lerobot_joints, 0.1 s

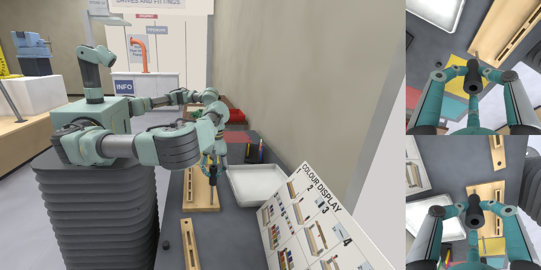R joints 101 30 -94 102 -116 109 77, 486 -117 195, 0 0 -100, -77 64 -1, 23, tips 0 -18 146, 18 11 146, -18 10 146. L joints 93 43 -82 103 -129 123 -102, 494 225 192, 0 0 -100, -50 -87 0, 23, tips 0 18 146, 16 -10 145, -19 -10 146. Torso joints 342. Base. Camera 406 -779 617, 5 93 -37, 100 -5 1
{"right_j1.pos": 101.5, "right_j2.pos": 29.8, "right_j3.pos": -93.8, "right_j4.pos": 102.3, "right_j5.pos": -115.6, "right_j6.pos": 109.4, "right_j7.pos": 76.7, "right_grip.pos": 16, "right_thumb_x.pos": 0.0, "right_thumb_y.pos": -18.0, "right_thumb_z.pos": 145.6, "right_index_x.pos": 17.8, "right_index_y.pos": 10.7, "right_index_z.pos": 145.8, "right_middle_x.pos": -17.6, "right_middle_y.pos": 10.2, "right_middle_z.pos": 145.5, "left_j1.pos": 92.9, "left_j2.pos": 43.5, "left_j3.pos": -82.0, "left_j4.pos": 103.2, "left_j5.pos": -128.8, "left_j6.pos": 123.0, "left_j7.pos": -102.3, "left_grip.pos": 16, "left_thumb_x.pos": 0.0, "left_thumb_y.pos": 18.1, "left_thumb_z.pos": 145.8, "left_index_x.pos": 16.4, "left_index_y.pos": -9.8, "left_index_z.pos": 145.3, "left_middle_x.pos": -18.9, "left_middle_y.pos": -10.4, "left_middle_z.pos": 146.1, "t1.pos": 341.5, "forward.pos": 0.0, "left.pos": 0.0, "turn_left.pos": 0.0}

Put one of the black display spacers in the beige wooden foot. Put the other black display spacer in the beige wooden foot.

{"right_j1.pos": 100.3, "right_j2.pos": 27.5, "right_j3.pos": -93.4, "right_j4.pos": 101.7, "right_j5.pos": -116.1, "right_j6.pos": 108.7, "right_j7.pos": 78.9, "right_grip.pos": 6, "right_thumb_x.pos": 0.0, "right_thumb_y.pos": 5.5, "right_thumb_z.pos": 132.6, "right_index_x.pos": -12.4, "right_index_y.pos": -7.1, "right_index_z.pos": 123.8, "right_middle_x.pos": 12.9, "right_middle_y.pos": -5.8, "right_middle_z.pos": 124.7, "left_j1.pos": 92.0, "left_j2.pos": 43.8, "left_j3.pos": -81.4, "left_j4.pos": 106.0, "left_j5.pos": -128.7, "left_j6.pos": 122.9, "left_j7.pos": -99.8, "left_grip.pos": 6, "left_thumb_x.pos": 0.0, "left_thumb_y.pos": -6.7, "left_thumb_z.pos": 131.9, "left_index_x.pos": -13.0, "left_index_y.pos": 6.0, "left_index_z.pos": 125.5, "left_middle_x.pos": 12.4, "left_middle_y.pos": 9.3, "left_middle_z.pos": 123.2, "t1.pos": 341.5, "forward.pos": 0.0, "left.pos": 0.0, "turn_left.pos": 0.0}
